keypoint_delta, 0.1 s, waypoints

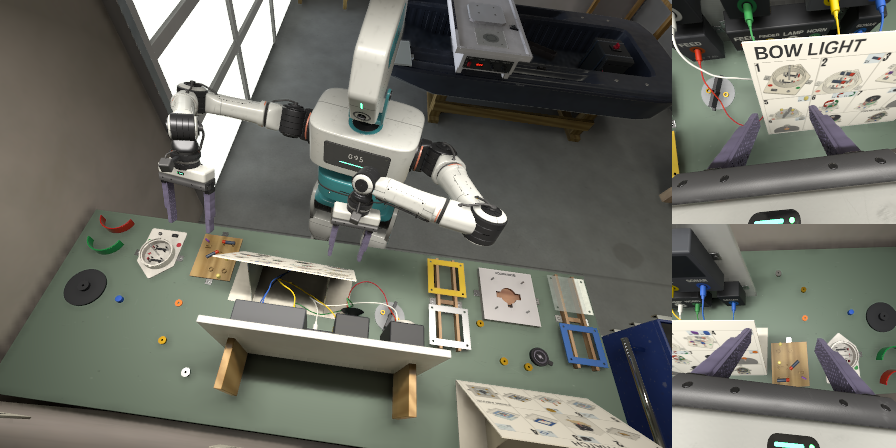R -348 784 480, -9 88 -47, -95 6 29, 103. L 81 894 454, -14 93 -34, -99 -10 13, 80. Base. Camera 1112, 5 85 53, 100 -6 0

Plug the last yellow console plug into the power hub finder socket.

R500500500502500500501501499 L539480478504502503504498498
